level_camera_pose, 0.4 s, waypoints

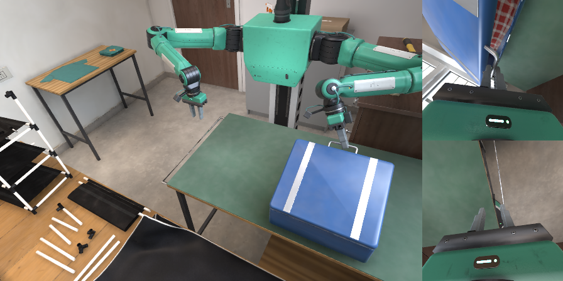R -146 697 1004, 1 100 0, -83 1 55, 35. L 407 660 682, 25 82 -52, 48 36 80, 8. Base. Camera 1610, -7 65 76, 99 11 0
R463674501501600500417501555035 L602665421525582448548536580008 B500500500

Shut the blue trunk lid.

L603671422527582450549533581007
